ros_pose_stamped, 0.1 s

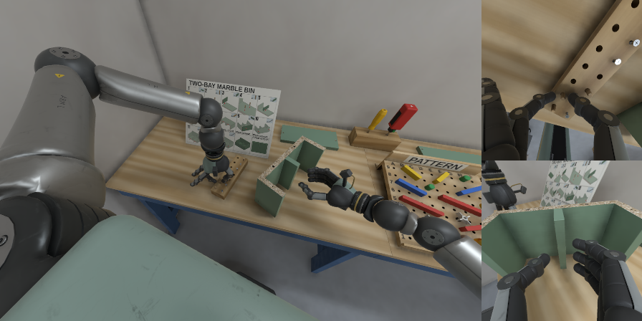R 530 -33 118, 34 87 -35, 93 -36 1, 36, tips 0 -28 145, 23 26 147, 0 26 147, -23 26 147. L 435 278 50, -1 0 -100, 45 -89 -1, 18, tips 0 19 145, 23 -101 131, 0 -17 147, -23 -100 132. Base. Camera 124 33 638, 57 27 -77, 43 -90 0
right_pose: {position: {x: 0.5300, y: -0.0332, z: 0.1177}, orientation: {x: -0.675, y: -0.469, z: -0.471, w: 0.318}}
right_gripper: {position: 0.0363}
right_thumb: {thumb_x: 0.0000, thumb_y: -0.0281, thumb_z: 0.1450}
right_index: {index_x: 0.0230, index_y: 0.0256, index_z: 0.1465}
right_middle: {middle_x: 0.0000, middle_y: 0.0259, middle_z: 0.1469}
right_ring: {ring_x: -0.0230, ring_y: 0.0263, ring_z: 0.1465}
left_pose: {position: {x: 0.4349, y: 0.2778, z: 0.0497}, orientation: {x: -0.972, y: -0.233, z: 0.002, w: 0.003}}
left_gripper: {position: 0.0185}
left_thumb: {thumb_x: 0.0000, thumb_y: 0.0191, thumb_z: 0.1449}
left_index: {index_x: 0.0230, index_y: -0.1007, index_z: 0.1309}
left_middle: {middle_x: 0.0000, middle_y: -0.0171, middle_z: 0.1467}
left_ring: {ring_x: -0.0230, ring_y: -0.0998, ring_z: 0.1317}
base: {forward: 0.0000, left: 0.0000, turn_left: 0.000}

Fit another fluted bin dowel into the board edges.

right_pose: {position: {x: 0.5301, y: -0.0332, z: 0.1178}, orientation: {x: -0.675, y: -0.469, z: -0.472, w: 0.319}}
right_gripper: {position: 0.0361}
right_index: {index_x: 0.0230, index_y: 0.0249, index_z: 0.1464}
right_middle: {middle_x: 0.0000, middle_y: 0.0266, middle_z: 0.1470}
right_ring: {ring_x: -0.0230, ring_y: 0.0267, ring_z: 0.1464}
left_pose: {position: {x: 0.4349, y: 0.2777, z: 0.0499}, orientation: {x: -0.973, y: -0.229, z: 0.003, w: 0.003}}
left_gripper: {position: 0.0142}
left_thumb: {thumb_x: 0.0000, thumb_y: 0.0156, thumb_z: 0.1449}
left_index: {index_x: 0.0230, index_y: -0.1027, index_z: 0.1289}
left_middle: {middle_x: 0.0000, middle_y: -0.0136, middle_z: 0.1467}
left_ring: {ring_x: -0.0230, ring_y: -0.1037, ring_z: 0.1279}
base: {forward: 0.0001, left: -0.0001, turn_left: 0.000}
